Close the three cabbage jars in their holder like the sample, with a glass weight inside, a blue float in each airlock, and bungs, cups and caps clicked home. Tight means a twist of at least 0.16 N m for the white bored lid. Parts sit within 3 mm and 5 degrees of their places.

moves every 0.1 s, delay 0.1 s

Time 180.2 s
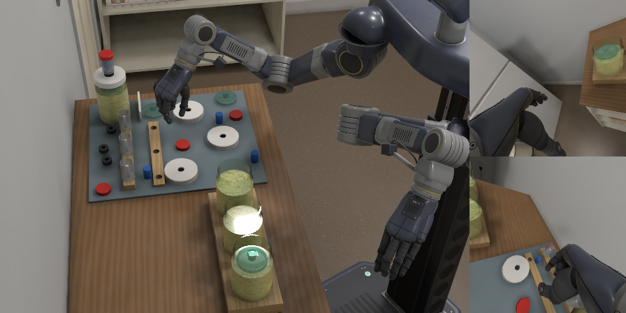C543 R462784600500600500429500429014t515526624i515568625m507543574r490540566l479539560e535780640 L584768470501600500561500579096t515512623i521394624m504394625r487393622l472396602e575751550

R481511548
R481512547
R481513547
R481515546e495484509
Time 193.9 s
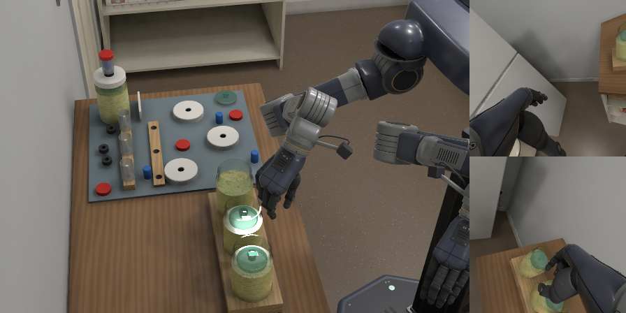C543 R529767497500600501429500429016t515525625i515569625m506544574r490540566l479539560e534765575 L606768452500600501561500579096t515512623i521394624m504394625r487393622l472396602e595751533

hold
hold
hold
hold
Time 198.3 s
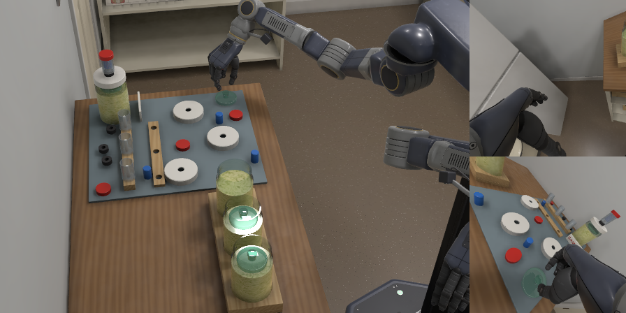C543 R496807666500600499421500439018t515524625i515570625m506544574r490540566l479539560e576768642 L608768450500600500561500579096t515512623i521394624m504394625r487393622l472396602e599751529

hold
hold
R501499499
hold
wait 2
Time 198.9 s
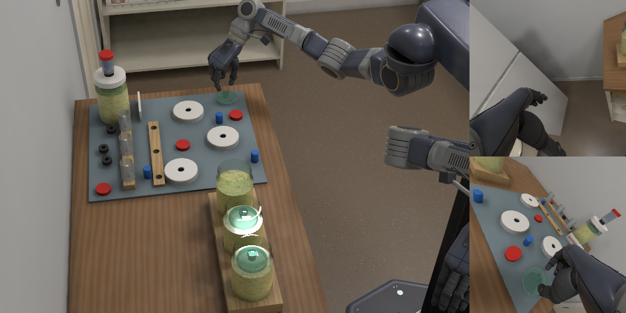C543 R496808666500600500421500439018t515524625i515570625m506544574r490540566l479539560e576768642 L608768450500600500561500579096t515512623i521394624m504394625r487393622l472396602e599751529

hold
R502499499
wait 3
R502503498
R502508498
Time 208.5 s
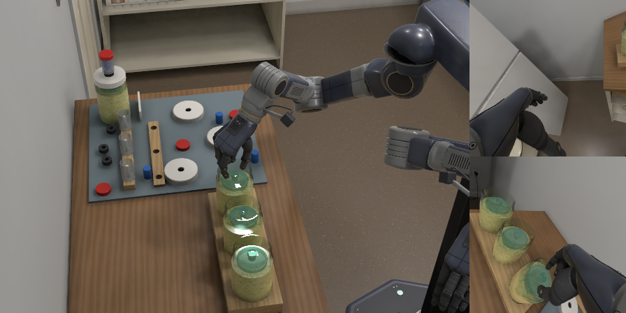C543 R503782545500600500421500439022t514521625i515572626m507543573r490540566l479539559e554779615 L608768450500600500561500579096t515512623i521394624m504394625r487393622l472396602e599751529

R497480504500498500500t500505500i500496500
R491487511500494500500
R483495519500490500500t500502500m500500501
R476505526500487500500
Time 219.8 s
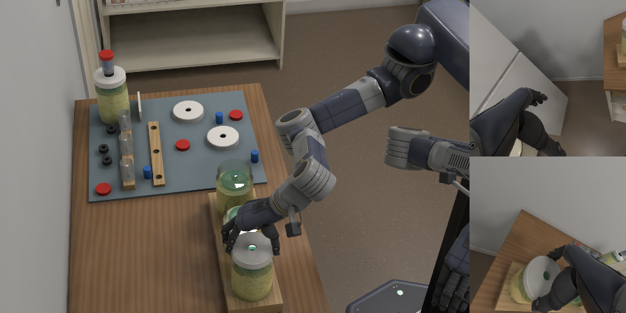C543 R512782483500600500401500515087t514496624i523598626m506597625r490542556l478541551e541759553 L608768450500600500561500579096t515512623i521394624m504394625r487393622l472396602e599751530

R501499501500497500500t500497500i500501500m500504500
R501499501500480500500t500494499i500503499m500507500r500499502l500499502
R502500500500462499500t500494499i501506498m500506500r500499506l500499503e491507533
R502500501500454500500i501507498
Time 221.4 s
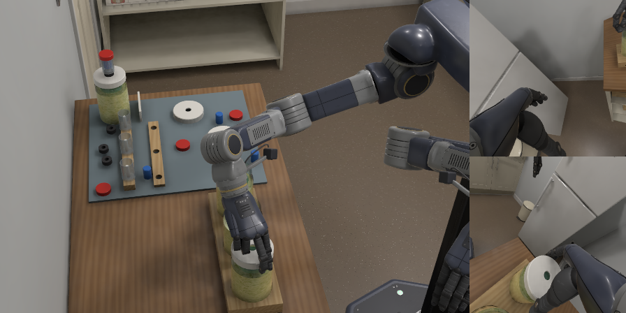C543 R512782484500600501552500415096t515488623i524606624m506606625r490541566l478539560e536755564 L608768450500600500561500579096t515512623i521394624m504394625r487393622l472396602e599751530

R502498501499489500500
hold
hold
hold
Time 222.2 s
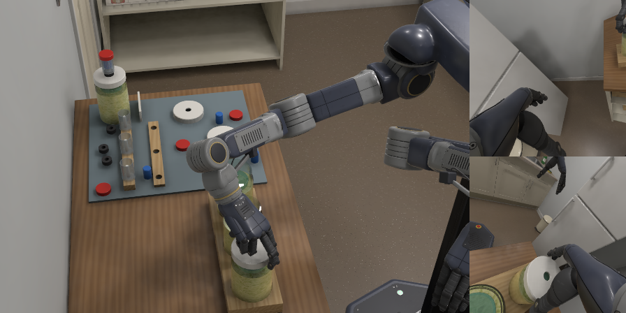C543 R512782484501600500572499431096t515489623i524605625m506605625r490541566l478539560e537750556 L608768450500600500561500579096t515512623i521394624m504394625r487393622l472396602e599751530

Rt500506500i500494500m500495500
Rt500506500i500495500m500495500
Rt499500500i500501500m500495500
Rt500515502i500492501m500493500r500500499l500500499
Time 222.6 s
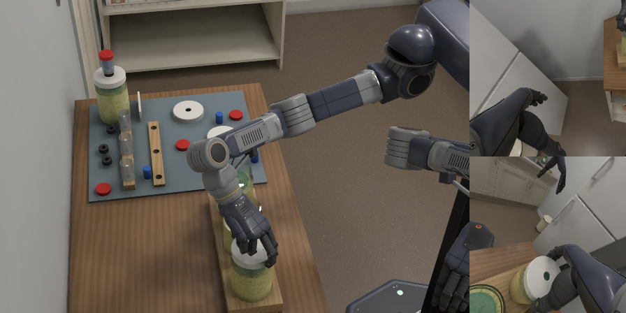C543 R512782484500600500572499431088t515495624i524598625m506599625r490541566l478539560e537750556 L608768450500600500561500579096t515512623i521394624m504394625r487393622l472396602e599751529

Rt501537500i499481502m500484500r500500497l501500497
Rt503556493i499473501m500474498
Rt503556492i498473500m500474497r500500497l501501497
R502500500501507501500t503555491i498472500m500473497r500500497l501500497e498502508
R502501500501524501500l500500498
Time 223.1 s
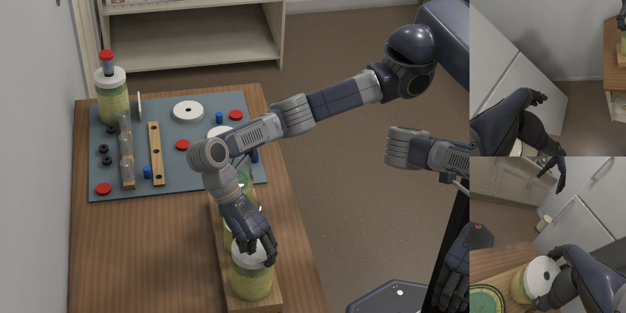C543 R512782484500600500572499431084t516498625i524596626m506597625r490540563l479539557e537750556 L608768450500600500561500579096t515512623i521394624m504394625r487393622l472396602e599751530

R501502500500538500500r500500497l500500498
R501502500500544500500i498471500l500500498
R501503500500547500500r500501497l500501498e501521531
R501503499500548500500
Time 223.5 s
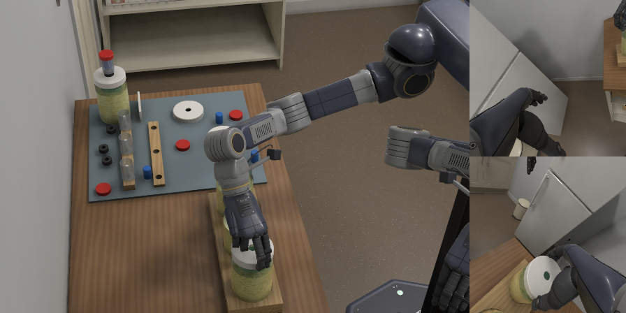C543 R512782484500600500531500405083t515498625i525596626m506597625r490540559l479540554e536759569 L608768450500600500561500579096t515512623i521394624m504394625r487393622l472396602e599751530

R501504500501548500500
R501504500501548500500r500501498l500501499
R501505500501548500500
R500505500501548500500e500497486
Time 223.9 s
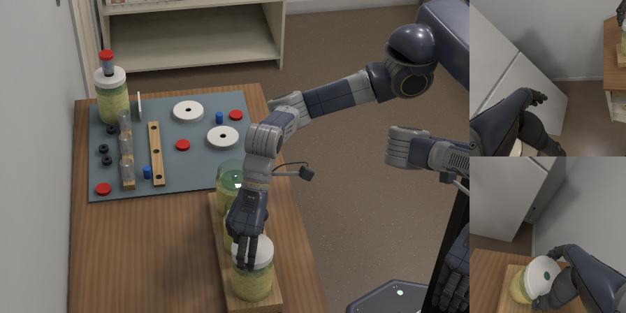C543 R512782484500600499460500408083t515499625i525596626m507598625r490541557l478541552e537764577 L608768450500600500561500579096t515512623i521394624m504394625r487393622l472396602e599751529

R500506500501548500500t505554491i497471499r499501499l500501499e500494477
R500506500502548500500e502493470
R500506501502545500500
R500506501501534500500
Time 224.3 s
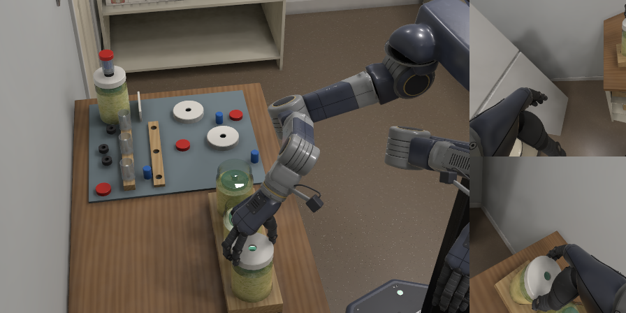C543 R512783483500600499410499457083t514498625i525596625m507598625r490542556l478542551e537761568 L609768450500600500561500579096t515512623i521394624m504394625r487393622l472396602e599751529

R500506501501523500500
R500506502501518499500t509554491i496472500m499472497
R500505503501518499500
R501506502502518499500t511554492
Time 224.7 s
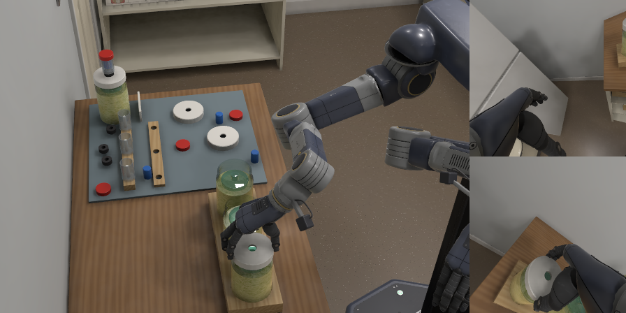C543 R512783483499600499400499494083t511499624i525596625m507598625r489543556l478542551e539760559 L609768450500600500561500579096t515512623i521394624m504394625r487393622l472396602e599751530

R501506501502516499500
R501506501501510499500t511554491i496471500m498471497
hold
R501506502
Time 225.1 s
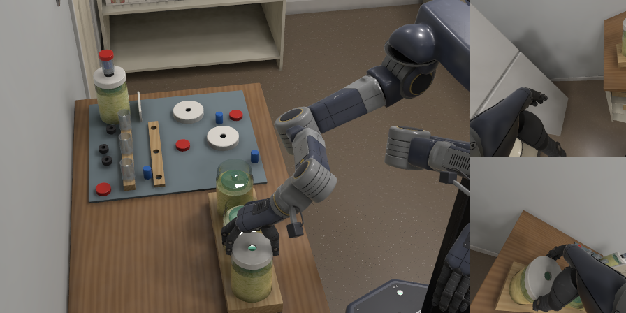C543 R512783483499600499401499514083t513498624i524596625m506598625r489543556l478542551e541759553 L609768450500600500561500579096t515512623i521394624m504394625r487393622l472396602e599751530

hold
R501505501t507539498i498479501m500480499
R501503501t501511501i499494501m500494500
R501501501t499499500i500501500m500501500
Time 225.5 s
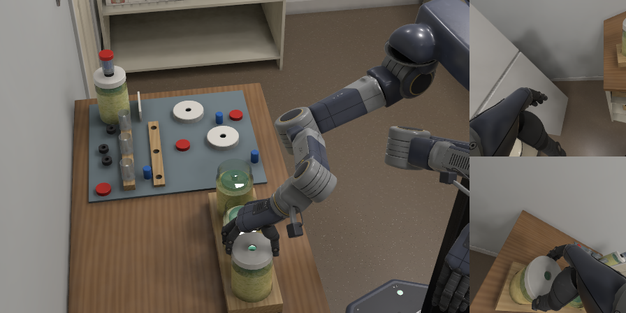C543 R512783483499600500401499514084t515498625i524597625m506598625r489543556l478542551e541759553 L608768450500600500561500579096t515512623i521394624m504394625r487393622l472396602e599751530

R501499501t499498500i500502500m500502500
R501497501t500497500i500503500m500503500
R501495501t500497500i500504500m500504500
R501493502t501493499i500506499m500506500r501497503l500500503
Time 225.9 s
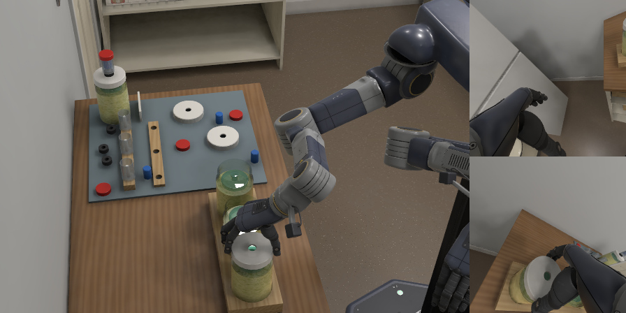C543 R512782483500600500401500515092t514494624i524600625m506601625r489543556l478542551e541758553 L608768450500600500561500579096t515512623i521394624m504394625r487393622l472396602e599751530

R501487505500499500500r500498506l500499504e496491502
R500481510500497500500r500499504l501497506
R498479523500494500500r500500506l501499503
R496480536500490500500r500500505
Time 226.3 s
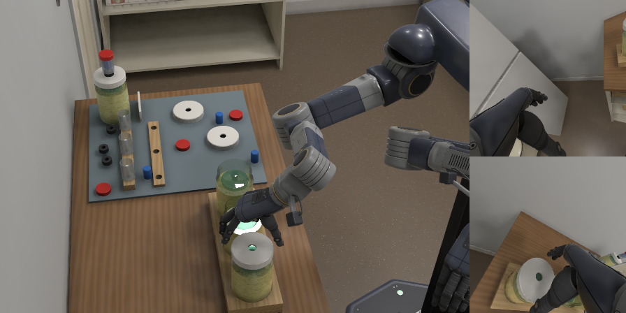C543 R512776487500600500401500512096t515488623i524605624m506606625r490540561l478540556e539756555 L608768450500600500561500579096t515512623i521394624m504394625r487393622l472396602e599751530

R495484546500487500500l500500502
R494489552500486500500r500500502e493507554
R494493554500485500500
R494497554501484499500
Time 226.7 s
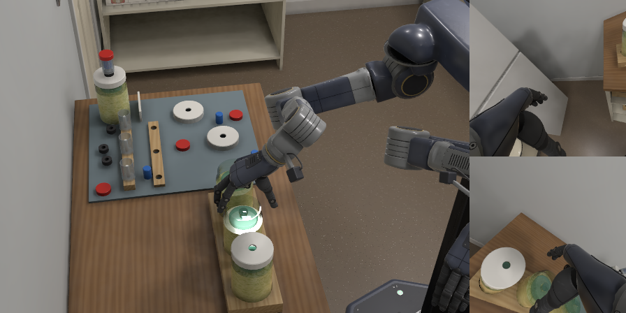C543 R509770507499600500400499492096t515488623i524605624m506606625r490540566l478540558e535758574 L608768450500600500561500579096t515512623i521394624m504394625r487393622l472396602e599751529

R494499554501485499500l501500501
R494501553500485500500e515515555
R495503553500485500500
R495504554500485500500l500499501
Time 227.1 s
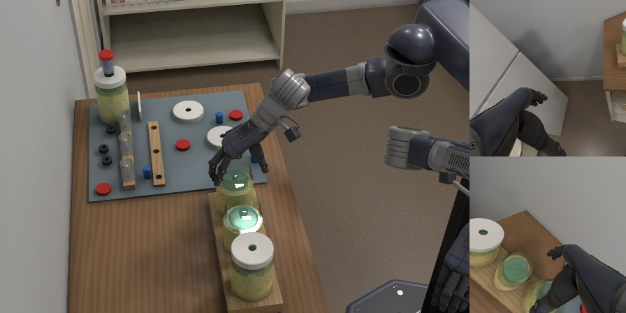C543 R506770531500600500405500469096t515488623i524605624m506606625r490540566l479540559e539764599 L608768450500600500561500579096t515512623i521394624m504394625r487393622l472396602e599751529

R494506553500485500500
R494508553501484500500
R494509553501484500500e531513532
R494510552500485500500e530511527
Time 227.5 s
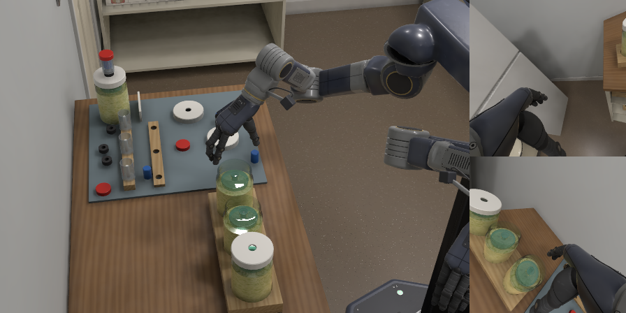C543 R503773555500600500415500447096t515488623i524605624m506606625r490540566l478539560e552773618 L608768450500600500561500579096t515512623i521394624m504394625r487393622l472396602e599751529

R495512552500485500500e528510521
R495514552501485500500e525508517
R494515552501485500500e521505514
R494517550500485500500e516503511
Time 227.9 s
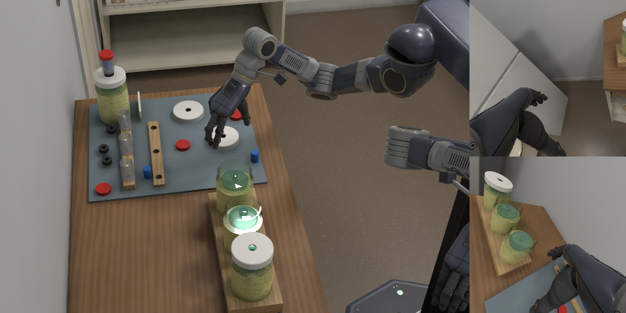C543 R500779578500600500429500429096t515488623i524605624m506606625r490540566l478539560e565777628 L608768450500600500561500579096t515512623i521394624m504394625r487393622l472396602e599751529

R495519549500486500500e513501510
R495521549501486500500
R495525547501486501500
R495529544501487501500
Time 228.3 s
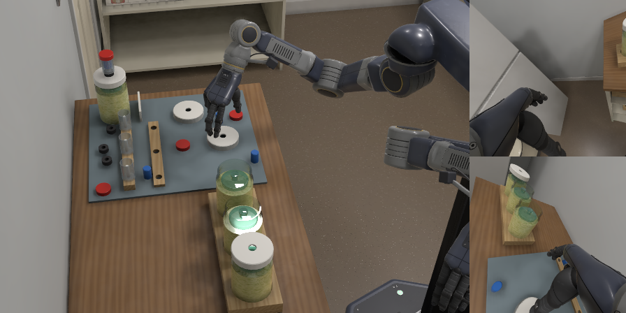C543 R497789600500600500446500416096t515488623i524605624m506606625r490540566l478539560e571778632 L608768450500600500561500579096t515512623i521394624m504394625r487393622l472396602e599751529

R497533538501489500500
R498534531501491500500
R499531521500494500500
R499526512500497500500
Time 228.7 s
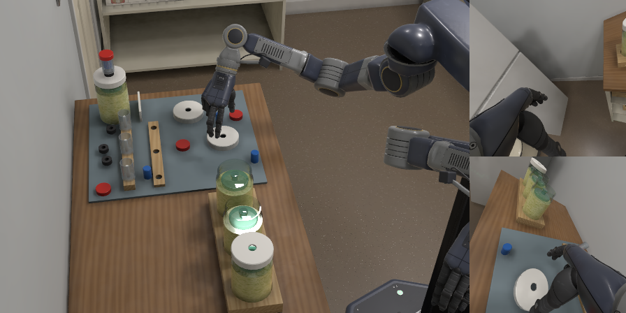C543 R495803616500600500460500408096t515488623i524605624m506606625r490540566l478539560e573778633 L608768450500600500561500579096t515512623i521394624m504394625r487393622l472396602e599751529

R500517504501498501500
R501508500
R502503500e501499502
hold
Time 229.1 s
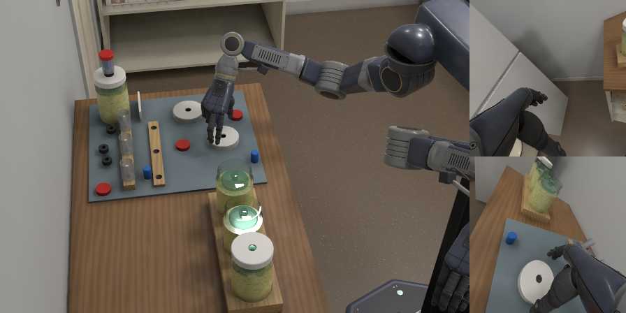C543 R494810618500600500462500407096t515488623i524605624m506606625r490540566l478539560e573780632 L608768450500600500561500579096t515512623i521394624m504394625r487393622l472396602e599751529

R501499500
hold
hold
hold
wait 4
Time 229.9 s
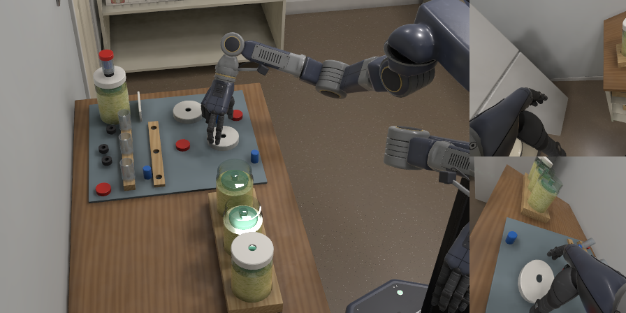C543 R494810618500600500462500408096t515488623i524605624m506606625r490540566l478539560e573779633 L608768450500600500561500579096t515512623i521394624m504394625r487393622l472396602e599751529

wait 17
R502504500
R502509499
R501512499
R501512500
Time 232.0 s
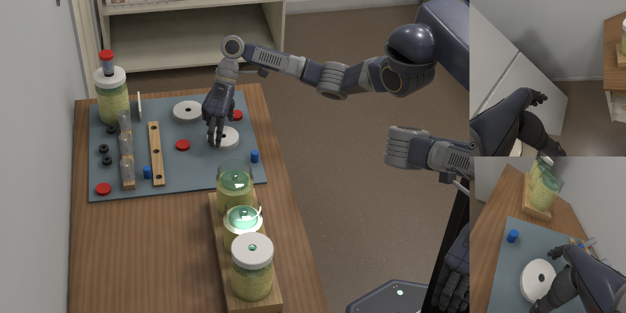C543 R494813618500600500462500408096t515488623i524605624m506606625r490540566l478539560e574780632 L608768450500600500561500579096t515512623i521394624m504394625r487393622l472396602e599751529

R501509500
R501506500
R501503499
hold
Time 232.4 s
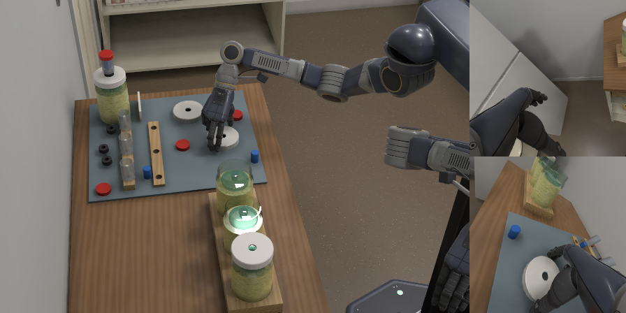C543 R494817618500600500462500408096t515488623i524605624m506606625r490540566l478539560e574782631 L608768450500600500561500579096t515512623i521394624m504394625r487393622l472396602e599751529

hold
R502499500
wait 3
R501500500t500509501i500492501m500495500
R501501500
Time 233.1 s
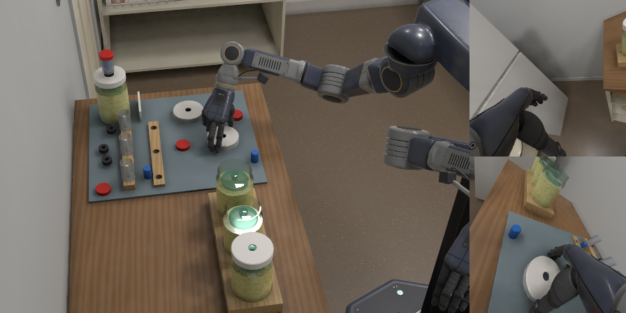C543 R494818618500600500462500408096t515488623i524605624m506606625r490540566l478539560e574782631 L608768450500600500561500579096t515512623i521394624m504394625r487393622l472396602e599751529

Rt500508501i500493501m500495500
Rt500501500i500499500m500495500
R501499500m500495500
Rm500495500
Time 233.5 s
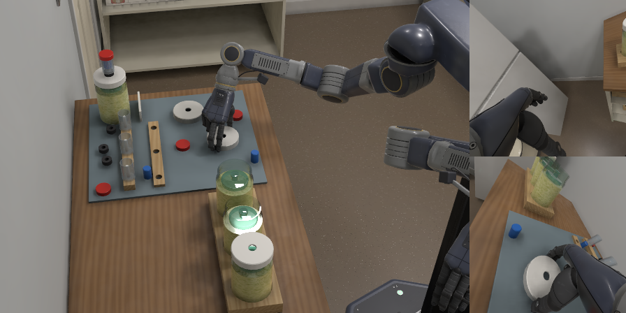C543 R494818618500600500462500408089t515495624i524598625m506600625r490540566l478539560e574782631 L608768450500600500561500579096t515512623i521394624m504394625r487393622l472396602e599751529

Rt500504501i500498500m500499500
Rt500518502i499492501m500494500r500500499l501500498
Rt501532501i499485502m500487500r500500497l501500497
R501498500t502541498i499480502m500481499
R501493499r500500497l501500497
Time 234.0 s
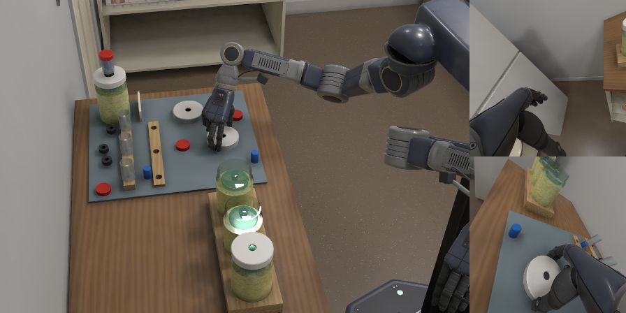C543 R494818618500600500462500408084t515498625i524597625m506597625r490540564l479539558e574782631 L608768450500600500561500579096t515512623i521394624m504394625r487393622l472396602e599751529

R502487498i498480501m500480499r500500497
R503477494500499500500l501500498
R503468489500497500500r500500497l500500498
R503461480500494500500e490487504
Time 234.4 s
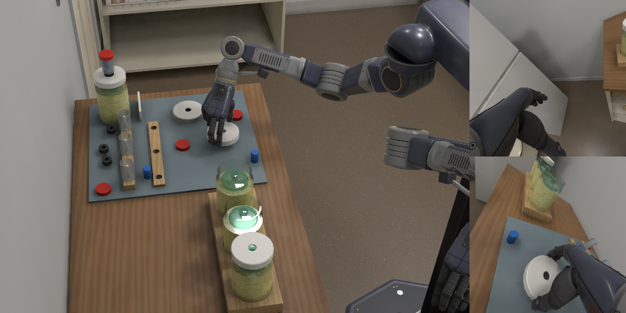C543 R494811616500600500463500407084t515498625i524597625m505597625r490540561l479539555e574781632 L608768450500600500561500579096t515512623i521394624m504394625r487393622l472396602e599751529

R505458471500492500500t501539497r500501497l500500498e487485503
R506460463500490500500e485487499
R507463459500489500500e482488496
R507466456500488499500m501481499r499501499l500501499e479487493
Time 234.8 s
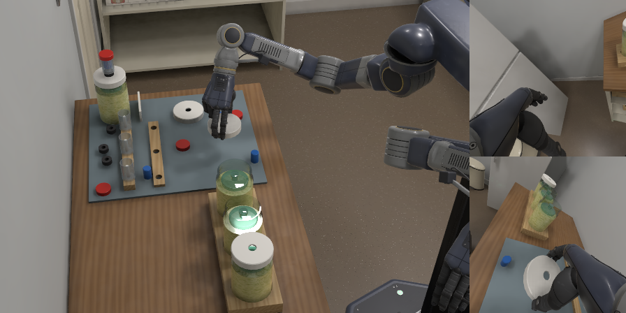C543 R496794603499600500476500403084t515498625i524597625m505597625r490540558l479539553e569775633 L608768450500600500561500579096t515512623i521394624m504394625r487393622l472396602e599751529

R507469454499488499500e478486491
R507472452499487500500e479481494
R508474451500486500500r500501499l500501499e478480492
R508476450500486500500e476482486
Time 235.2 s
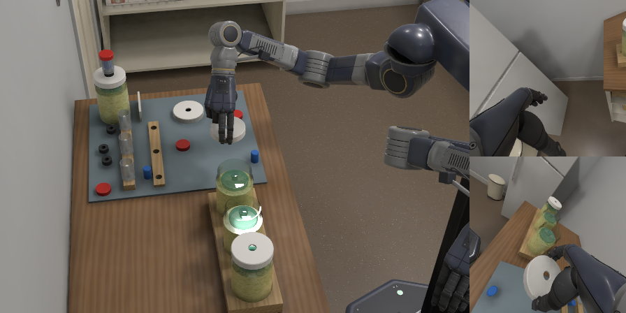C543 R499781582500600500495500400084t515498625i524597625m506597625r490541557l478540552e560769630 L608768450500600500561500579096t515512623i521394624m504394625r487393622l472396602e599751529

R508479449499486500500e477479486
R508482448499486500500r500502499l500501499e477479483
R508483448500486500500e475482475
R508485447500486500500e475485469
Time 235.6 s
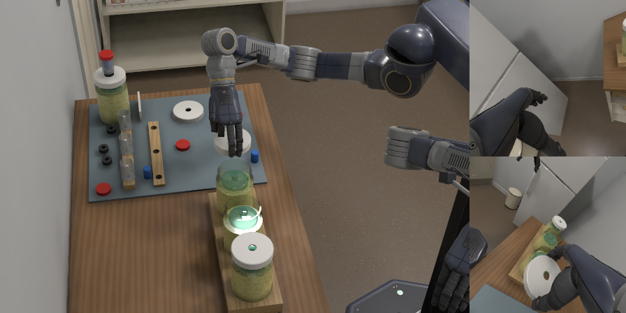C543 R502772560500600500517500401084t515498625i524597625m506597625r490543556l478542551e549760624 L608768450500600500561500579096t515512623i521394624m504394625r487393622l472396602e599751529

R508488446499486500500e477487466
R508491446499486500500e479489462
R508494446500485500500e481488458
R509500447500485501500e485491458
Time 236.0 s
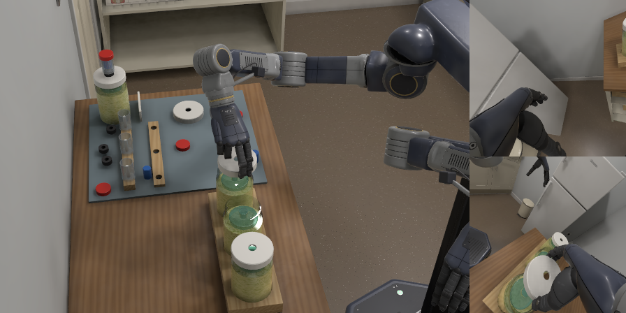C543 R504768536501600500538500407084t515498625i524597625m506597625r490543556l478542550e539753609 L608768450500600500561500579096t515512623i521394624m504394625r487393622l472396602e599751529

R508507450499487501500e489494461
R506514461499490500500
R505518474500493500500
R504516487500496500500
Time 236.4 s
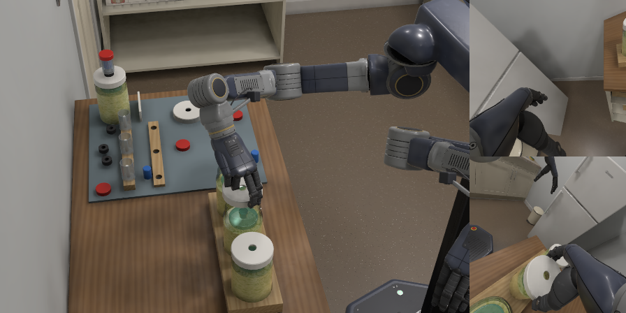C543 R507772516500600500554500416084t515498625i524597625m506597625r490543556l478542550e534750592 L608768450500600500561500579096t515512623i521394624m504394625r487393622l472396602e599751529

R503510496
R501505500
R501502500
hold
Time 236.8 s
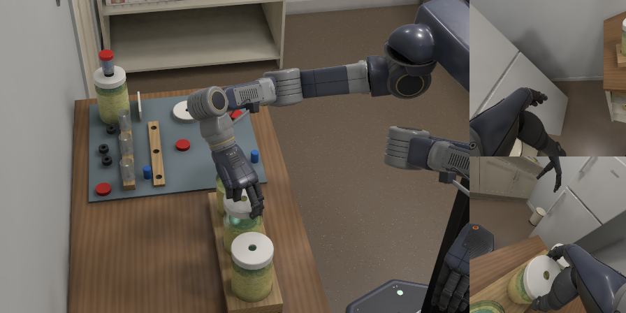C543 R507776515501600500556500417084t515498625i524597625m506597625r490543556l478542550e534753589 L608768450500600500561500579096t515512623i521394624m504394625r487393622l472396602e599751530

R502499499500500501500
hold
hold
R501503501
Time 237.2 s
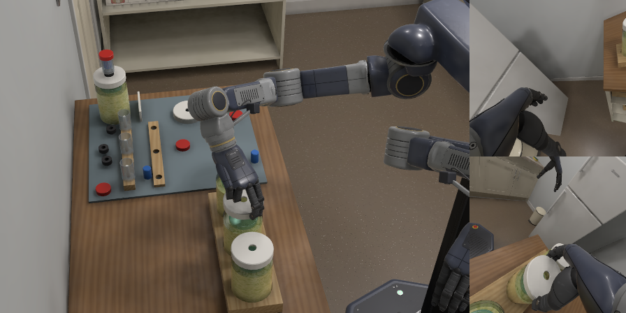C543 R507776514500600500556500417084t515498625i524597625m506597625r490543556l478542550e534753589 L608768450500600500561500579096t515512623i521394624m504394625r487393622l472396602e599751529

R501507502
R501508501
R502507500
R502506500
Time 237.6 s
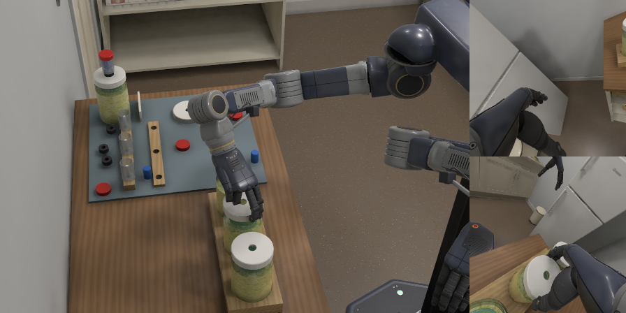C543 R507780515500600500556500417084t515498625i524597625m506597625r490543556l478542550e534755589 L608768450500600500561500579096t515512623i521394624m504394625r487393622l472396602e599751529

R502505500
R502504500
R502503500500503500500t503538497i497479501
R502503500500520500500e505509516
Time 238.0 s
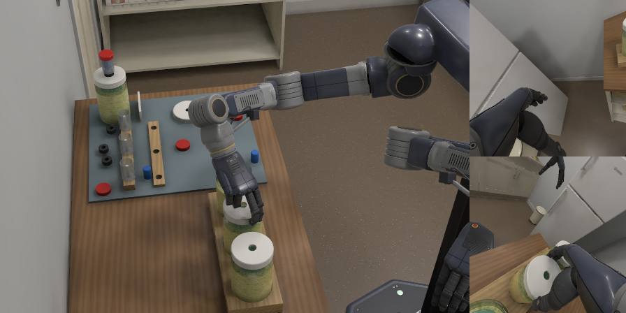C543 R507782515500600500556500417084t514498624i524597625m506597625r490543556l478542550e535756590 L608768450500600500561500579096t515512623i521394624m504394625r487393622l472396602e599751529

R501503500501538500500
R501503501500546500500
R502503500500548500500e512513527
R502503500500548500500
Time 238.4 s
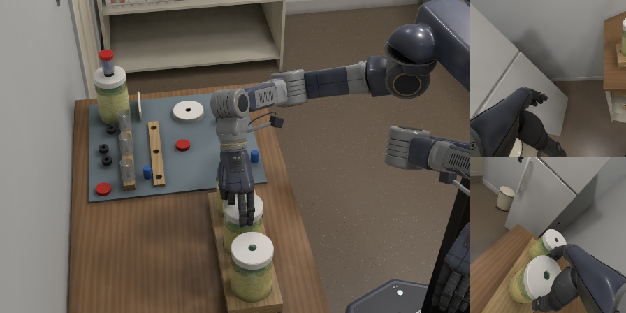C543 R507782515500600500503500400083t514498624i524597625m506597625r490543556l478542550e538762599 L608768450500600500561500579096t515512623i521394624m504394625r487393622l472396602e599751530

R502503500500548500500
R502503500500548500500
R502503499500548499500
R501502499500548499500e492494482
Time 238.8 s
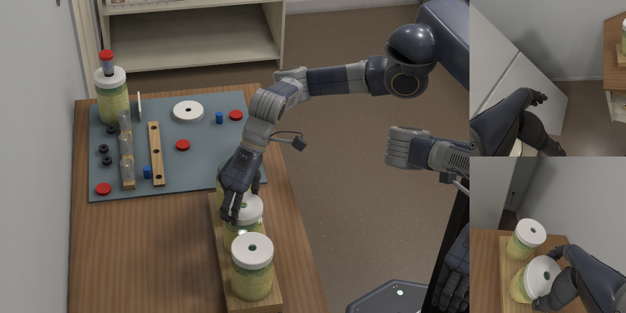C543 R508782515500600500437500423084t514498624i524597625m505597625r490543556l478542550e541763605 L608768450500600500561500579096t515512623i521394624m504394625r487393622l472396602e599751530

R501502499501549500500
R501502499501549500500e488490465
R501502499500548500500
R501502499501548500500e493492456
